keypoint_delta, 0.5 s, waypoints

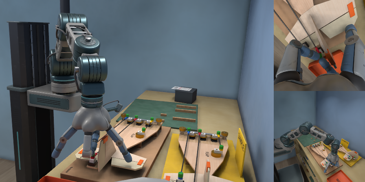R -117 381 721, 0 100 0, -4 0 -100, 4, tips 0 -11 128, 107 0 151, 0 12 128, -107 0 150. Base. Camera 1254, 1 24 97, 100 -4 0

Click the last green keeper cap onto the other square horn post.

R500501500500500505500500496t500498500i501500500m500502500r500500500 B500500500
